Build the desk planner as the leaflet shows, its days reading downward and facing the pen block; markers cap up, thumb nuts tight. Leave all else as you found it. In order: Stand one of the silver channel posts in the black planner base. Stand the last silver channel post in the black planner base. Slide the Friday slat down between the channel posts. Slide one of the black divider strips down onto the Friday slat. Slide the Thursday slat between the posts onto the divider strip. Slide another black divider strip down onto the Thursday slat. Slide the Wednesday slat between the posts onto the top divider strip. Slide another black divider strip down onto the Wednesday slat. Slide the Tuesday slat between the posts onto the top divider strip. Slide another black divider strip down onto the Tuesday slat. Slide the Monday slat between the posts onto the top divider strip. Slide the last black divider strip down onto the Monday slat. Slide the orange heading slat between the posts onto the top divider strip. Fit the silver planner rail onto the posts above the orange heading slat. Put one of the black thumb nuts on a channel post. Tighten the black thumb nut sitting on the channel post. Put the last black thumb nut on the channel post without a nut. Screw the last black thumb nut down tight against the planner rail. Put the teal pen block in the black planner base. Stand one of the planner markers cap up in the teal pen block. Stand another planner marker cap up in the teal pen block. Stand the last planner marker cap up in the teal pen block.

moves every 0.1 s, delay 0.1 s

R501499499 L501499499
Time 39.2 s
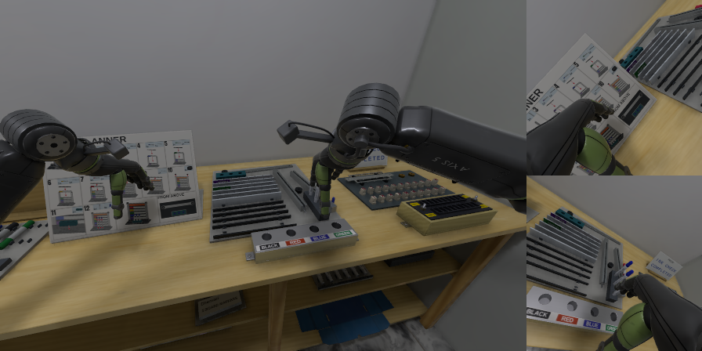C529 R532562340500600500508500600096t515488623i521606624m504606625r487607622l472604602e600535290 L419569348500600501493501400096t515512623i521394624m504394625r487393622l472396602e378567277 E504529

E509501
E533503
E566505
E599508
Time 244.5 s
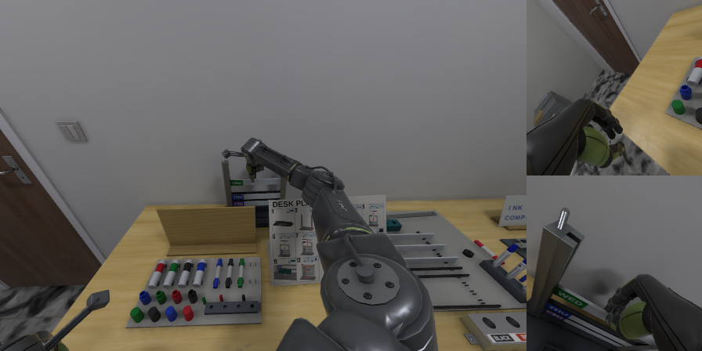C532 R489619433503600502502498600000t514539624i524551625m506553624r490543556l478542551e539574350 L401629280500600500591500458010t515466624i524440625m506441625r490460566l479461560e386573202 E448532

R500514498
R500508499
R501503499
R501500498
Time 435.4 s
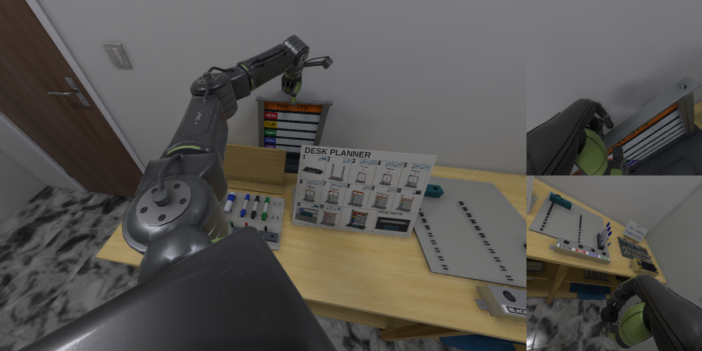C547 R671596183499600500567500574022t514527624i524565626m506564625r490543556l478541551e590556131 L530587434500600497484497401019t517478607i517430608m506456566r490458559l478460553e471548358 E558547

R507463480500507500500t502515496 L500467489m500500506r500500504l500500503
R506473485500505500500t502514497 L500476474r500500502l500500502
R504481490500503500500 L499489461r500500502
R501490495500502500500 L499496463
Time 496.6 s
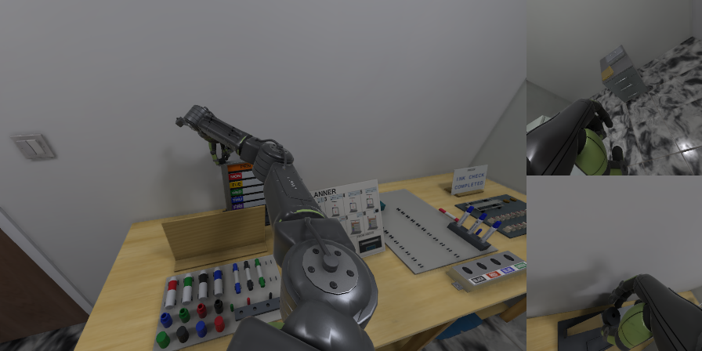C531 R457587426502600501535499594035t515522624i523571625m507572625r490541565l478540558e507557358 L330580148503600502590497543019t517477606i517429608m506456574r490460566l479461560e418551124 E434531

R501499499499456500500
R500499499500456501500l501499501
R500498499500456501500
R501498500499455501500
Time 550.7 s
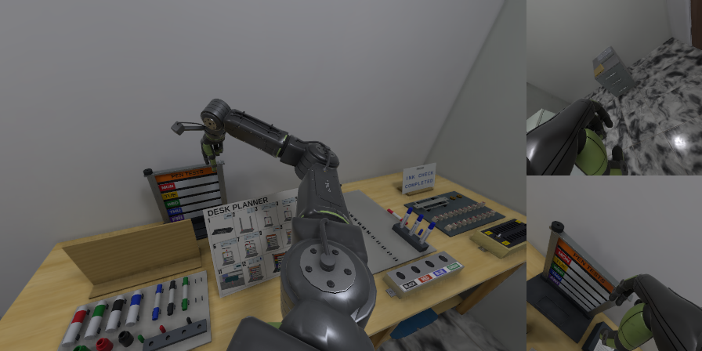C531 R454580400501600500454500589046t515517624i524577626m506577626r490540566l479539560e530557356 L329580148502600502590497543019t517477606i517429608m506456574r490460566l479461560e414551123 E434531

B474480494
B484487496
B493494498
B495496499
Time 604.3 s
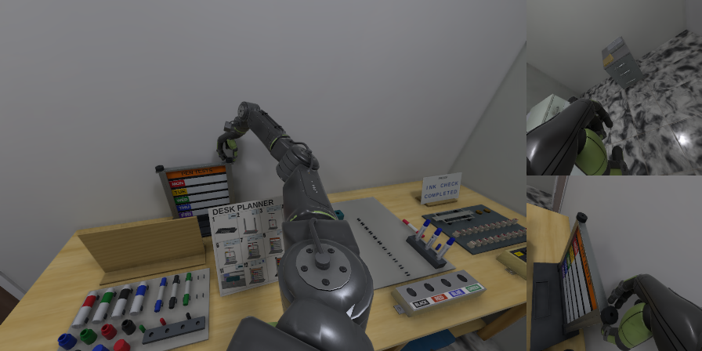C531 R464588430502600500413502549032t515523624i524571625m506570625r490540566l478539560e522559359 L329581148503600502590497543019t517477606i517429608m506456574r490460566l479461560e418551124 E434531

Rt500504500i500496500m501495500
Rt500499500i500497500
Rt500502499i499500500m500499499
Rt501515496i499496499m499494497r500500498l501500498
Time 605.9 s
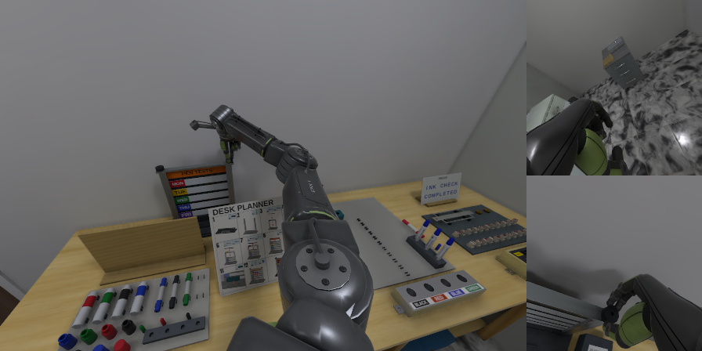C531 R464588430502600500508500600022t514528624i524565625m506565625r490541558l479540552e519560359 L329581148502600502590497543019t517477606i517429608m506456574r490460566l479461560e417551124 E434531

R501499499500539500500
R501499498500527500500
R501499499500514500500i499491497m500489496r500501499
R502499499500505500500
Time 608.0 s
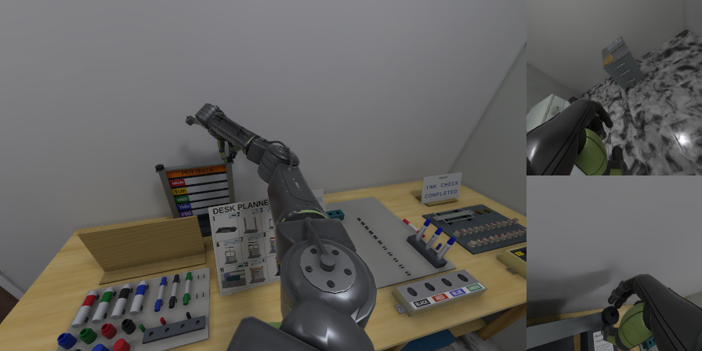C531 R464587430503600500532499595034t515522624i523571625m507571626r490541563l478540557e513558359 L330580148503600502590497543019t517477606i517429608m506456574r490460566l479461560e418550124 E434531

R500499499499449501500r500500502
R500499499499449501500r500500502l501500501
R500499499499450501500
R501498500499452501500
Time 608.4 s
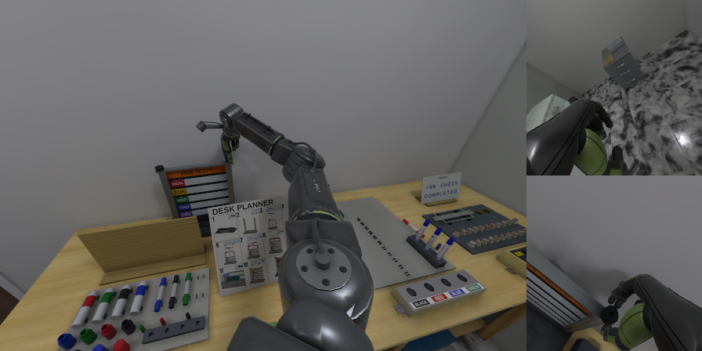C531 R464588430503600499459502591034t515522624i523571625m507571626r490541565l478540558e527559359 L329581148502600502590497543019t517477606i517429608m506456574r490460566l479461560e417551124 E434531

R501498500500461501500l500499501
R500498499501473501500
R500498498500485501500
hold
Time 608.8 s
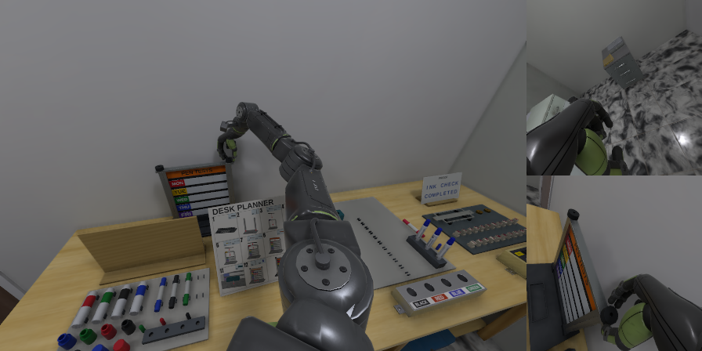C531 R464588430503600500416502554034t515522624i523571625m507571626r490540566l479539560e524559359 L329581148503600502590497543019t517477606i517429608m506456574r490460566l479461560e418550124 E434531

R502499499500499500500
R502499499
Rt500501500m500498499
Rt500504500i500496500m500494499
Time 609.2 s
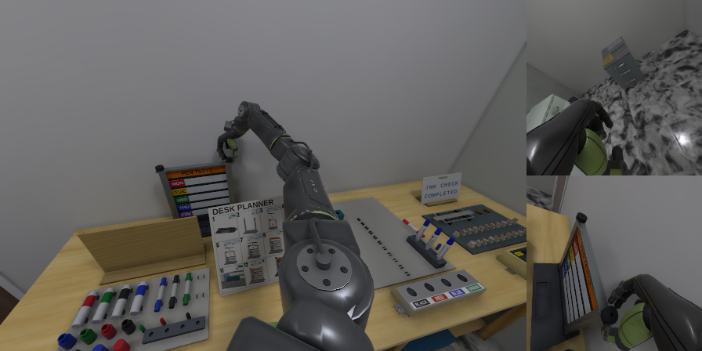C531 R464588430502600500413502549034t515522624i523571625m507571625r490540566l479539560e523558359 L329581148502600502590497543019t517477606i517429608m506456574r490460566l479461560e418550124 E434531

Rt500504500m500495500
Rt500504500i500496500m500496500
Rt500499500i500496500m500497500
Rt501505499i500499500
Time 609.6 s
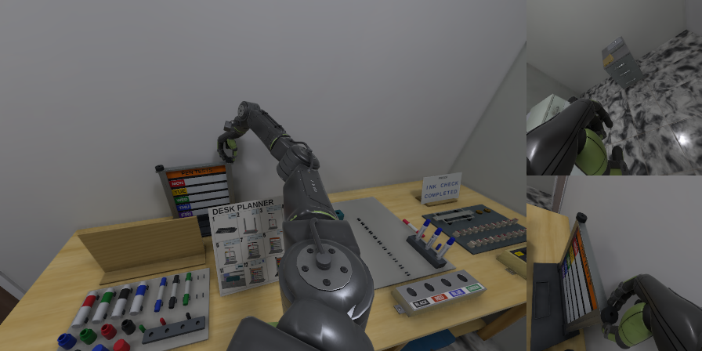C531 R464588430502600500413502549026t515525624i523567625m507566625r490540566l479539560e523558359 L329581148502600502590497543019t517477606i517429608m506456574r490460566l479461560e418550124 E434531

Rt501513497i499496499m499495498r500500498l501501498
Rt502522494i499492498m499492497r500500497
Rt502522493i499491497m499490496l501500497
R501499499500505500500t503523493i499489497m500488496r500500497l500500497
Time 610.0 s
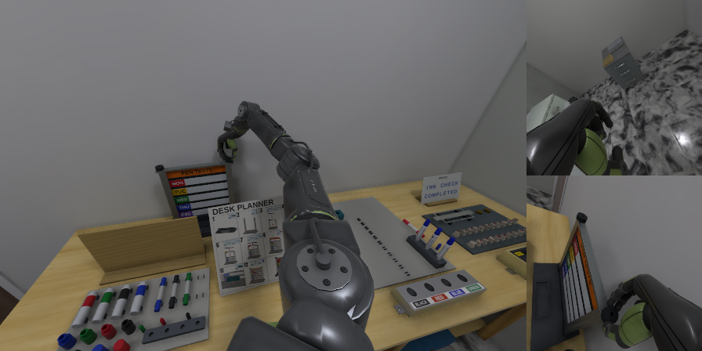C531 R464588430502600500413502549023t514528624i523566625m506565625r490540564l479540558e523558359 L329581148502600502590497543019t517477606i517429608m506456574r490460566l479461560e418550124 E434531

R501499499500512500500i498488496m500488495r500500497
R501498499501524500500r500500497l500500498
R501499499501537499500r500500497l500501498
R501499499501545500500
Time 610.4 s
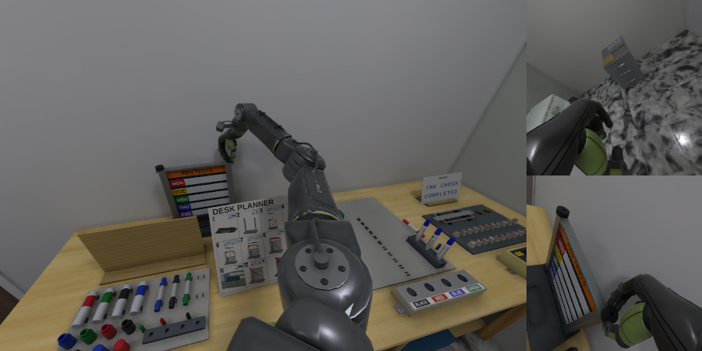C531 R464588430503600500429502571022t515528624i523565625m506565625r490540560l479540555e527559358 L329581148503600502590497543019t517477606i517429608m506456574r490460566l479461560e418550124 E434531

R500499499501549500500t503526491i499488496m499487495r500501497l500501498e492498501
R500499500500551501500t503528489i499486496m499486494l500501498 Le497503502
R500499500501551501500t503529489l500501498
R500499500501551500500r499501499e457498501
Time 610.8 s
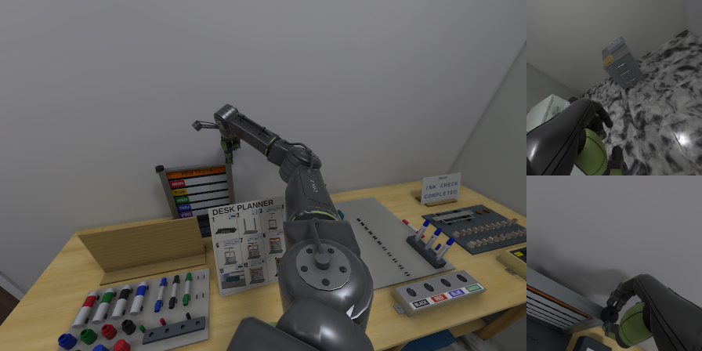C531 R464588430502600500495500600021t515529624i524565625m506564625r490541557l478541552e524559359 L329581148503600502590497543019t517477606i517429608m506456574r490460566l479461560e417551124 E434531

R500499500500550500500t503527490
R501499499500542500500t503525491i497488496m500487495r499501499
R501499498500529499500t503523492i497489496m500488495r500502499
R502499498500516499500t503521494i498490497m500489496
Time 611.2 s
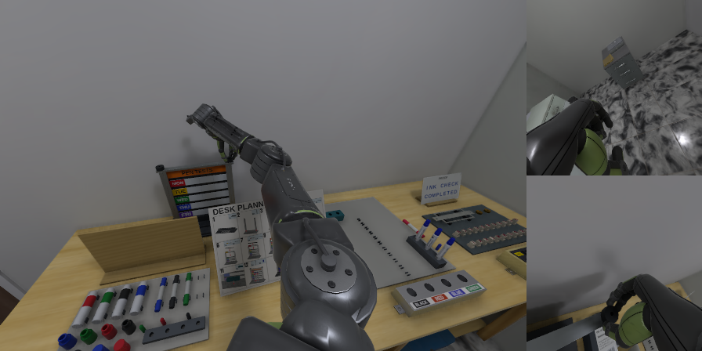C531 R464588430502600500558499582021t514528624i524565625m506565625r490542556l478542551e505557358 L329581148503600502590497543019t517477606i517429608m506456574r490460566l479461560e418551124 E434531

R502499499500507500500t502513496i499493498m500492497l500500499
Rm500493497
Rt501513497i499494499
Rt502516496i499493498m500492497
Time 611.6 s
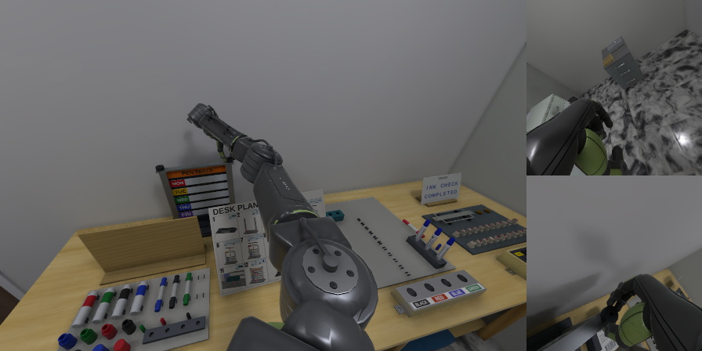C531 R464588430502600500566499575023t515527624i524565625m506564625r490544556l478542551e499556357 L330581148502600502590497543019t517477606i517429608m506456574r490460566l479461560e418551124 E434531

Rt501508498i499496499m500496499
Rt500500499i500500499m500500501
Rt500498500i500502500m500502500
Rt500496500i500504500m500504500
Ri500504500m500504499
hold
Rm500503500r500498504l501498502
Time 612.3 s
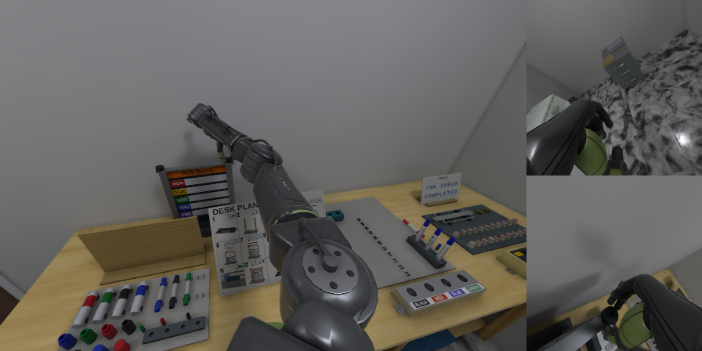C531 R464588430502600500566499576031t515523624i524570625m506569625r490544556l478542550e499556357 L329581148503600502590497543019t517477606i517429608m506456574r490460566l479461560e418551124 E434531

Ri500501500r500499504l501498505
R501499499500495500500r500499504l500499504
R501499499500488500500r500497504l500499506
R502499499500477500500r500498504
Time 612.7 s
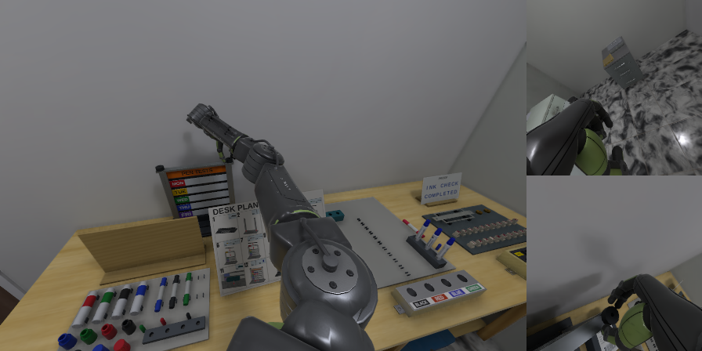C531 R464588430503600500561499579033t515522624i524571625m506571625r490542560l478540555e500556357 L329581148503600502590497543019t517477606i517429608m506456574r490460566l479461560e418551124 E434531

R502499499499463500500r500498503l501500504
R502499499499454501500r500500502l501500502e549503504
R501498499499450501500r500500502
R501498499499448501500
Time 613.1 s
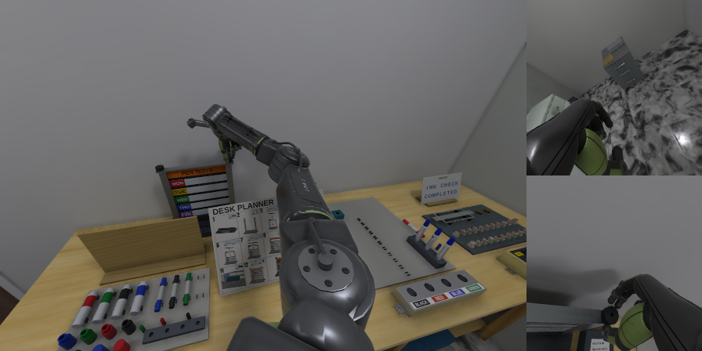C531 R464588430503600500509500600034t515522624i524571625m506571625r490540564l479539559e517559359 L329581148503600502590497543019t517477606i517429608m506456574r490460566l479461560e418551124 E434531

R500498499499448501500r500501502
R500498499499450501500
R501498500500452501500
R501499500500460501500
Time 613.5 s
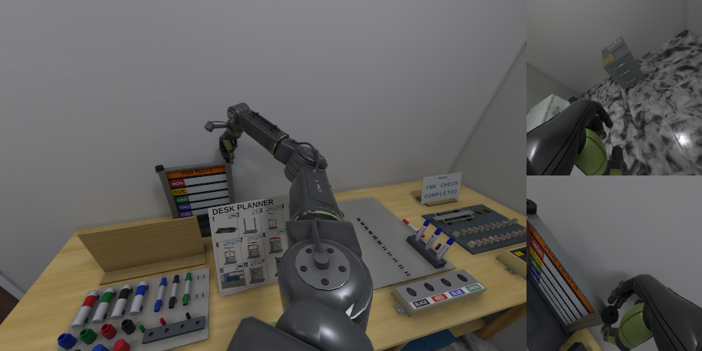C531 R464588430503600499437503578034t515522624i524571625m506571625r490540566l479539560e527559358 L329581148503600502590497543019t517477606i517429608m506456574r490460566l479461560e417551124 E434531

R501499499500471501500
R500498499500482501500
R501498499
R501499498500498500500
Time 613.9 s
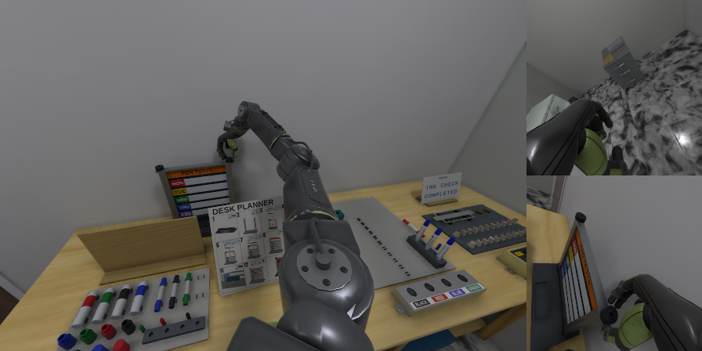C531 R464588430502600500413502549034t515522624i524571625m506571625r490541566l479539560e523558359 L329581148503600502590497543019t517477606i517429608m506456574r490460566l479461560e417551124 E434531

hold
hold
Rt500504500i500496500m500495500
hold
Rm500495500
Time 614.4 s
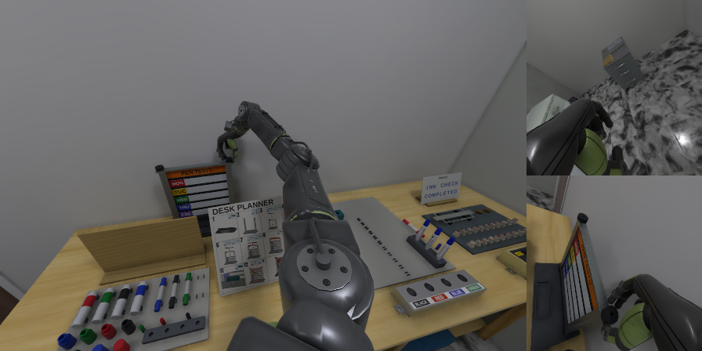C531 R464588430502600500412502548032t515523624i524570625m506570625r490541566l479539560e522558359 L329581148502600502590497543019t517477606i517429608m506456574r490460566l479461560e417551124 E434531

Rt500503500i500496500m500496500
Rt500499500i500501500m500499500
Rt501508498i499498499m500496498r500500498l500500499
Rt502516496i499494498m500493497r500500497l500500497
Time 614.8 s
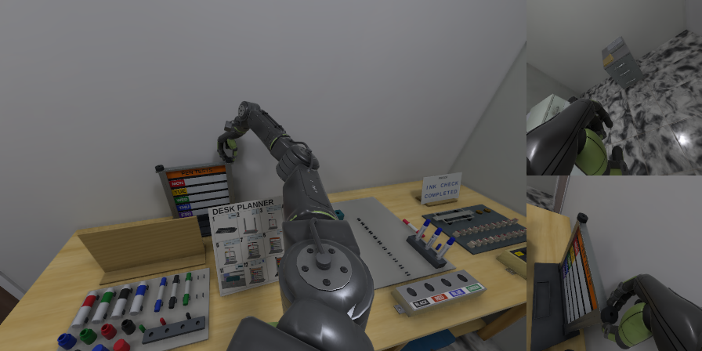C531 R464588430502600500413502548026t515525624i524567625m506566625r490541566l479539560e522558359 L329581148503600502590497543019t517477606i517429608m506456574r490460566l479461560e417551124 E434531

Rt502521494i499491498m500491496l501500497
R501498499501504500500m500491496r500500497
R501498499501511500500t502521494i498490498m499489496r500500497l501501497
R501498499500521500500
R501498499500534500500r500500497l500500498
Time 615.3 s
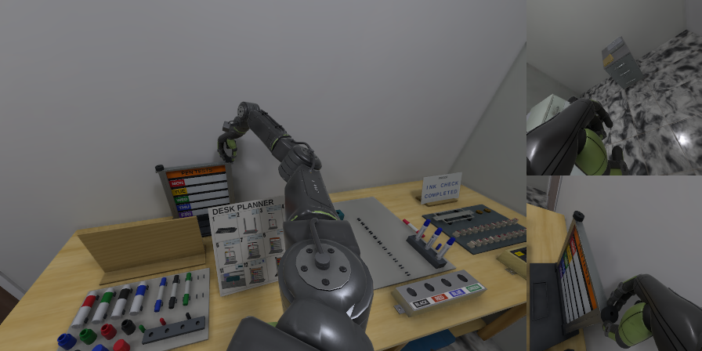C531 R464588430502600500416502555022t515528624i524565625m506565625r490540562l479539556e525559359 L329581148503600502590497543019t517477606i517429608m506456574r490460566l479461560e417551124 E434531

R501499499501544500500r500500497l500500498e508498500
R501499499501549500500t502521493i499489497m500488496l500500498
R500499499500551500500t502523492i499488496m500487495r500501497l500501498
R499499500501552500500t503525491i498487496m500486494
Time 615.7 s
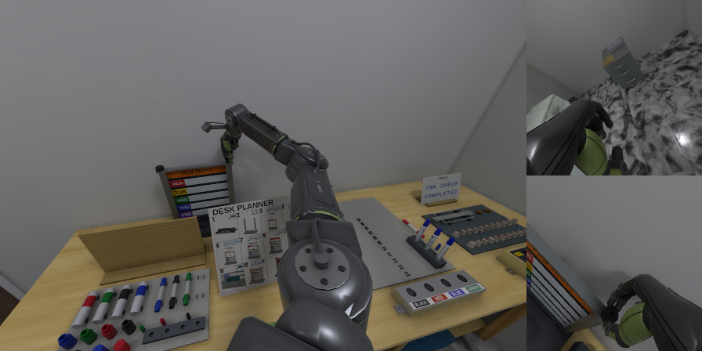C531 R464588430503600500463501593021t515529624i523565625m505565625r490540559l479540553e527559359 L329581148502600502590497543019t517477606i517429608m506456574r490460566l479461560e417551124 E434531

R500499500501551500500t503524491i498488496m500487494l500501499
R501499500501550500500t503523492m500488495r499501499l500501499e451494498 Le500500501
R501499499500544500500t503522493i499489497
R501499498500532500500r499501499l500501499
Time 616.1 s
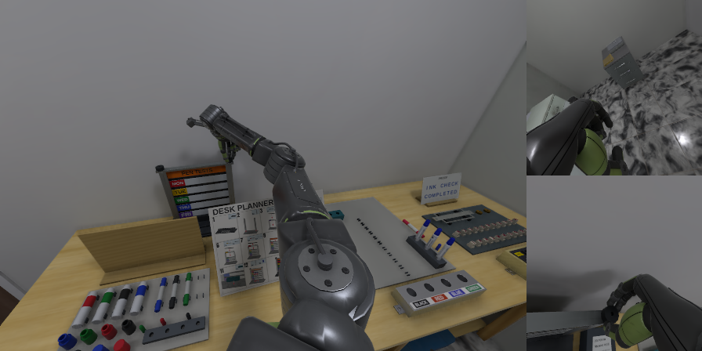C531 R464588431502600500537499593021t514529624i524565625m506565625r490541557l478541551e511558359 L329581148503600502590497543019t517477606i517429608m506456574r490460566l479461560e418551124 E434531

R501499498500519500500t503521493i498490497m500489496r500501499
R502499499500508499500t503520494i498491497m500490496
Rt503518494i498492497
R502499499500500500500
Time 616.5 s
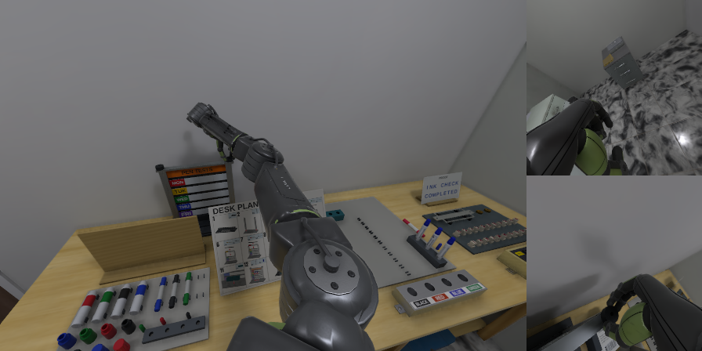C531 R464587430502600500565498576021t514528624i524565625m506565625r490543556l478542551e500555357 L329580148503600502590497543019t517477606i517429608m506456574r490460566l479461560e418551124 E434531

hold
Rt503521493i499490497m500489495
Rt502514496i499494498m500493497
Rt500502500i500499500m500499500
Rt500498500i500502500m500502500
Rt500496500i500504500m500504500
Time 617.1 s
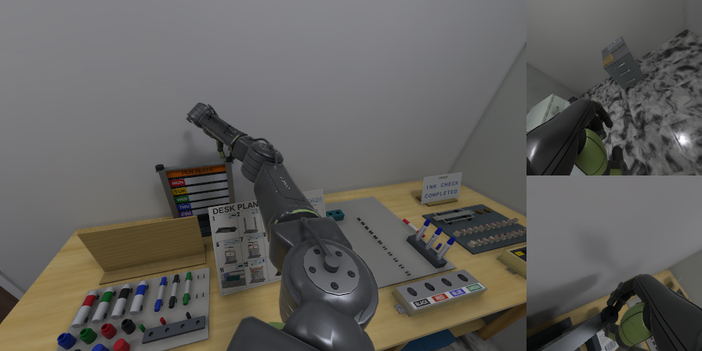C531 R464587430502600500565498576024t514527624i524565625m506565625r490543556l478542551e500555357 L329580148503600502590497543019t517477606i517429608m506456574r490460566l479461560e418551124 E434531

Rt500496500i500505500m500504500
Ri500503500
Rm500503500r500498502l500499501
Ri500501500r500498506l501498505
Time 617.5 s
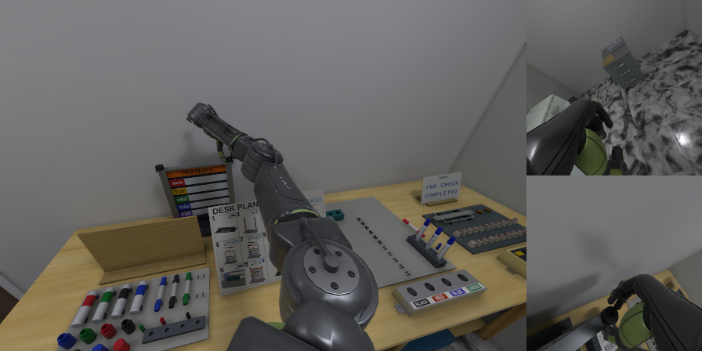C531 R464587430502600500565498576032t514523624i524570625m506569625r490543556l478542551e499555357 L329580148503600502590497543019t517477606i517429608m506456574r490460566l479461560e418551124 E434531

R501499499500497500500t501500500r500499505l500498504
R501499499500490500500r500500503l501499506
R501499499500480500500r500500505
R501499499499467500500l501499504
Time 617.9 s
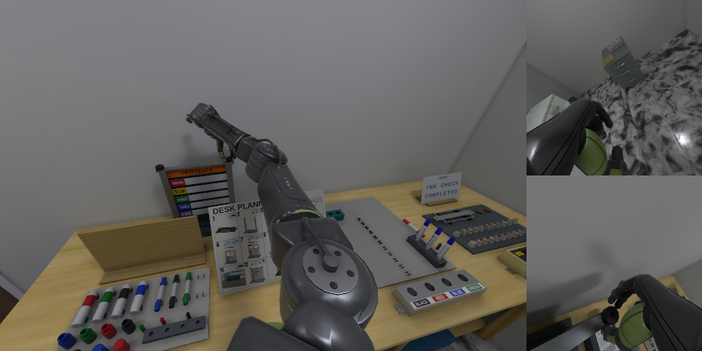C531 R464587430503600500556498583034t515523624i524571625m506571625r490541561l478540557e502556357 L329580148503600502590497543019t517477606i517429608m506456574r490460566l479461560e418551124 E434531

R502499499499456501500r500499503l500500502
R502498499499451501500r500500502l500500501e546502501
R501498499499449501500r500500501
R500498499499448501500
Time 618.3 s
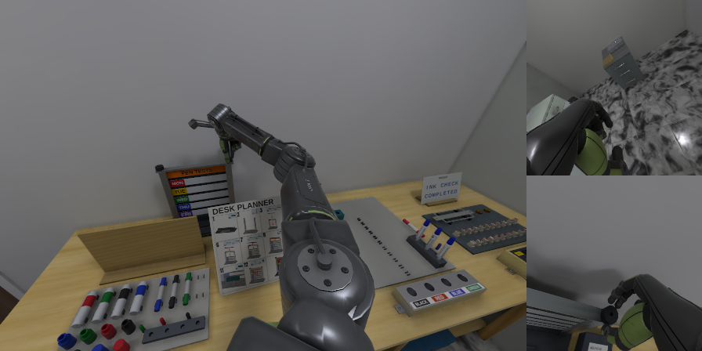C531 R464588430503600500494501600034t515523624i524571625m506571625r490540566l479539559e520559359 L329580148502600502590497543019t517477606i517429608m506456574r490460566l479461560e418551124 E434531

R500499499499450501500
R501498500499452501500
R501498500500458501500
R500498499501469501500
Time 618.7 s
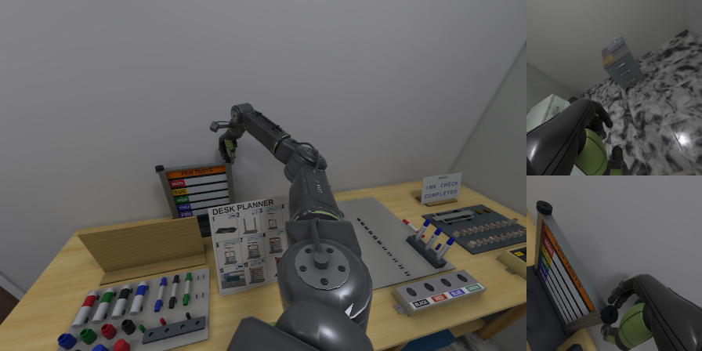C531 R464588430503600499429503570034t515523624i524571625m506571625r490540566l479539559e527559358 L329581148503600502590497543019t517477606i517429608m506456574r490460566l479461560e417551124 E434531

R501498499500480501500
R501498499500491500500
hold
R501499498
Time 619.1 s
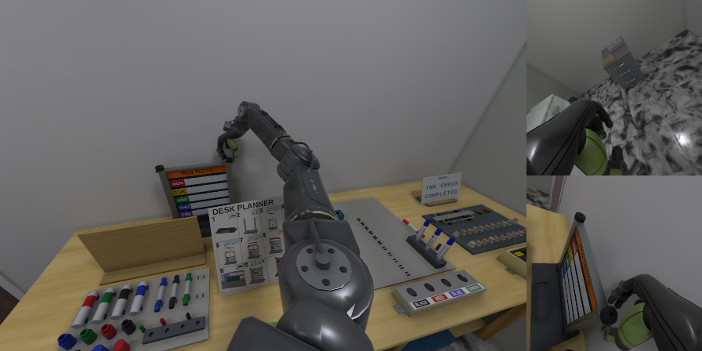C531 R464588430502600500414502550034t515523624i524571625m506571625r490540566l479539559e523559359 L329581148503600502590497543019t517477606i517429608m506456574r490460566l479461560e418551124 E434531

R502499499500500500500
R501499499
hold
hold
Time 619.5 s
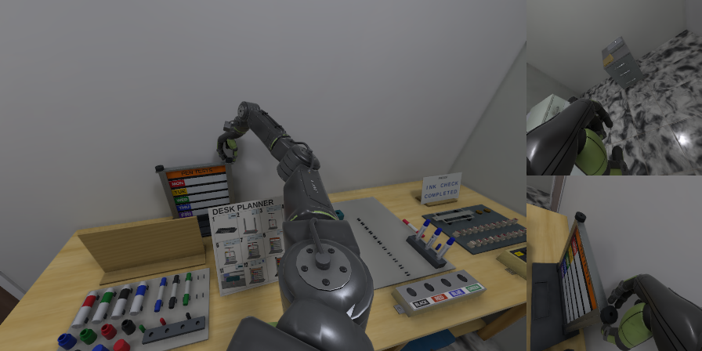C531 R464588430502600500414502550034t515523624i524571625m506571625r490540566l479539559e523559359 L329581148502600502590497543019t517477606i517429608m506456574r490460566l479461560e418551124 E434531

Rt500502500i500499500m500497500
Rt500504500i500496500m500495500
Rt500504500m500495500
Rt500504500i500496500m500495500
Rt500499500i500496500
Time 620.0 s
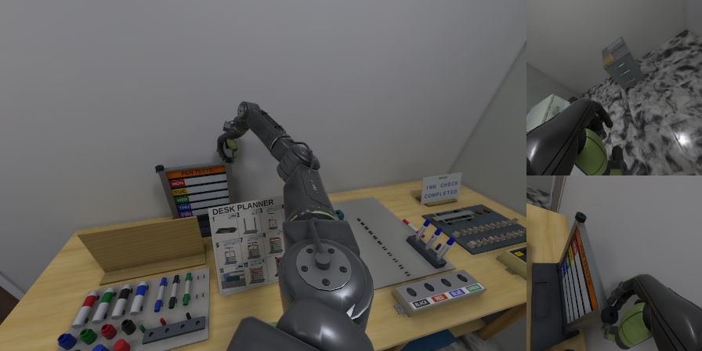C531 R464588430502600500414502550027t515525624i524568625m506567625r490540566l479539559e523559359 L329581148503600502590497543019t517477606i517429608m506456574r490460566l479461560e418551124 E434531

Rt500501500i500501500m500498499
Rt501514497i499496499m500494497r500500498l500500499
Rt502526492i498491497m500489495r500500497l500500497
Rt503530489i498487496m499486494l501500497
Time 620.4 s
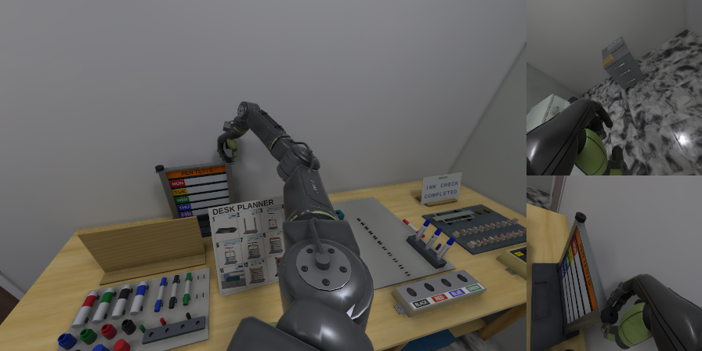C531 R464588430502600500414502550025t515526624i524566625m506566625r490540566l479539559e523559359 L329581148503600502590497543019t517477606i517429608m506456574r490460566l479461560e418551124 E434531

R501499499500505500500m499485494r500500497
R501498499500513500500t502528489i498486496m499484493r500500497l501501498
R501498499501525500500l501500498
R501499499501538500500r500500497l500500498e514498499
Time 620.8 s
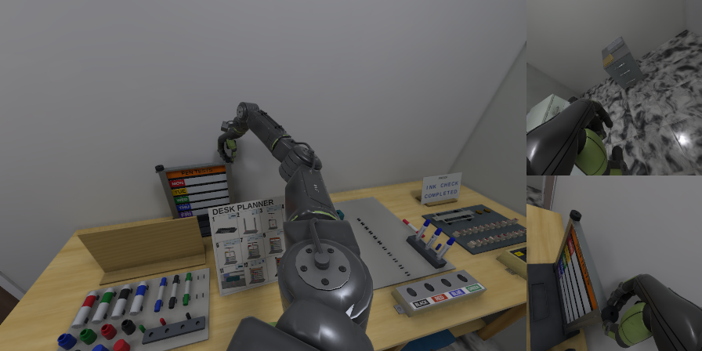C531 R464588430502600500419502558021t515529624i524565625m505565625r490540562l479540556e525559359 L329581148503600502590497543019t517477606i517429608m506456574r490460566l479461560e418551124 E434531

R501499499501546500500t503526490i498487496m500485494l500500498 Le499502501
R501499499500549500500t503524491i498488496r500501497l500500498
R500499500500550500500t502523492m500486495l500501498e475500503
R500499500501551500500t502522493i499489497m500487495
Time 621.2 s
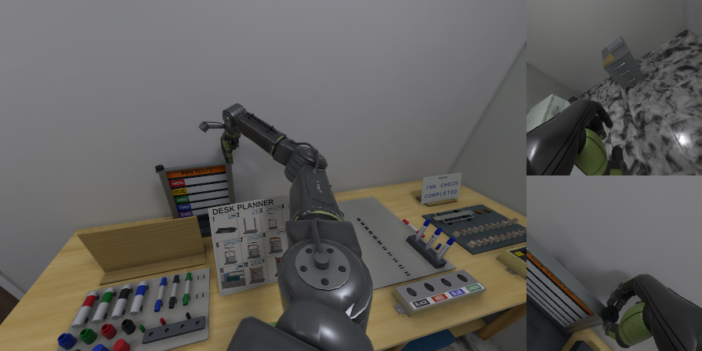C531 R464588430503600500469501595021t515529624i523565625m505565625r490540559l479540553e526559359 L329581148503600502590497543019t517477606i517429608m506456574r490460566l479461560e417551124 E434531

R501499500501551500500i499490497r499501499l500501499
R501499500501549500500t503521493m500488495l500501499
R501499499501540500500t503521493i498491497r500501499
R501499499500528500500t503520494i499492498m500489496r500501499
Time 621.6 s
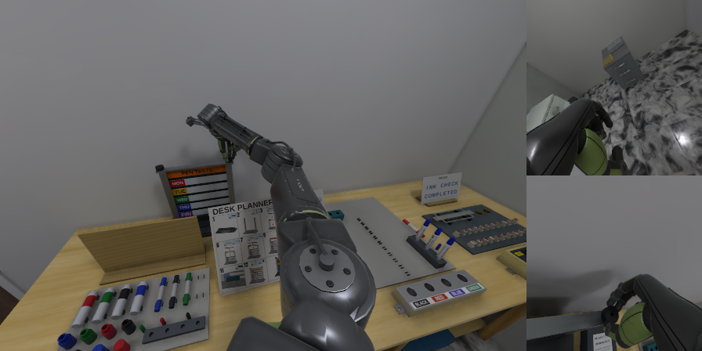C531 R464588430502600500542499591022t514528624i524564625m505565625r490541557l478541552e509558359 L329581148503600502590497543019t517477606i517429608m506456574r490460566l479461560e418551124 E434531

R502499499500515500500
Rt503521493i499491497m500488495r500501499
R502499499500501500500
hold
